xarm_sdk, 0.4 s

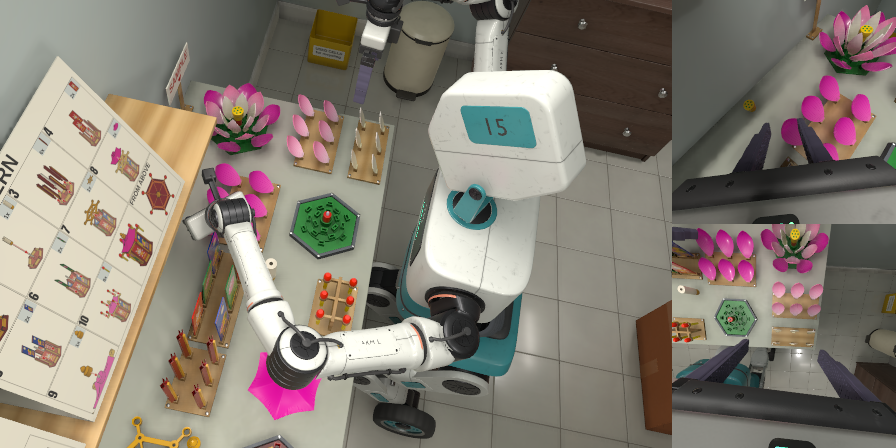R 350 -267 331, 0 0 -100, 0 -100 0, 128. L 619 73 106, 44 -35 -83, -61 -80 1, 50. Base. Camera 286 651 1265, 3 -49 -87, -96 -27 12
right.set_servo_cartesian([350.1, -267.2, 330.7, -179.9, -0.1, -0.1])
right.set_gripper_position(850)
left.set_servo_cartesian([619.3, 73.3, 106.1, 179.4, -34.1, -37.0])
left.set_gripper_position(329)
base.move(0.0, 0.0, 0.0)

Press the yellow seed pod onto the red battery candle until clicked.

right.set_servo_cartesian([350.0, -267.2, 330.6, -179.9, 0.0, -0.1])
left.set_servo_cartesian([718.7, 104.9, 64.4, 180.3, -37.8, -39.7])
base.move(-0.1, 0.0, 0.0)
